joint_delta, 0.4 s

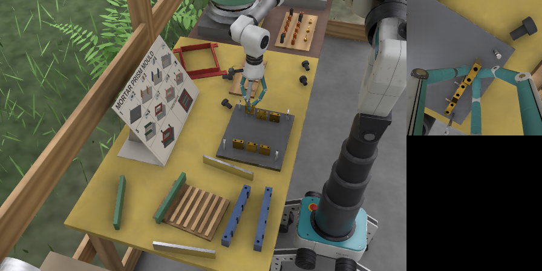R joints 82 46 -99 111 -99 73 -22, 419 -100 68, 0 10 -99, -4 -99 -10, 6, tips 0 -13 199, 4 7 197, -4 7 197. Torso joints 453. Base. Camera 227 1022 1166, 22 -63 -74, -96 -28 -4

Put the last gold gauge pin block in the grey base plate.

R498498499499497499502504t500520492i484487492m516486492 B500500500
